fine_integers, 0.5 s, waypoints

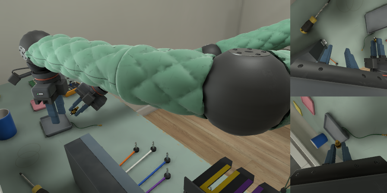R 1076 132 77, 72 23 -65, -67 0 -74, 18. L 1022 297 180, 0 0 -100, 16 -99 0, 38. Camera 618 794 582, 22 -83 -52, -97 -23 -5
107639,13230,7734,-17372,15659,-5402,1812,102163,29697,18028,31294,2597,61,3754

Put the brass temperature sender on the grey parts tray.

113039,14377,6608,-10159,20474,-918,4,102143,30107,17996,31319,2610,44,3754
